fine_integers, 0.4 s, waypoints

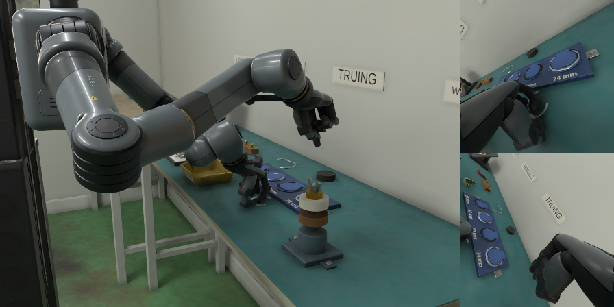R 565 -245 197, 34 -1 -94, 70 68 24, 0, tips 23 43 81, 23 47 124, 6 44 75, -13 40 67. L 465 -91 -2, 0 0 -100, -74 -67 0, 7, tips 17 -29 107, 25 -62 108, 6 -43 73, -13 -40 65. Camera 154 -1088 433, 24 93 -27, 97 -25 -1
56549,-24506,19717,11340,25745,1838,0,2317,4348,8065,2346,4692,12370,560,4377,7512,-1309,4002,6669,46498,-9135,-189,28703,-12686,-29,679,1727,-2930,10676,2533,-6183,10795,560,-4335,7276,-1314,-4016,6454

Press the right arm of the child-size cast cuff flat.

56545,-24480,19653,11351,25742,1835,0,2352,4401,7987,2323,4718,12368,560,4376,7502,-1301,4053,6630,46499,-9193,-692,28695,-12703,-41,0,1831,-3777,10395,2441,-5371,10424,560,-4334,7217,-1314,-4045,6407
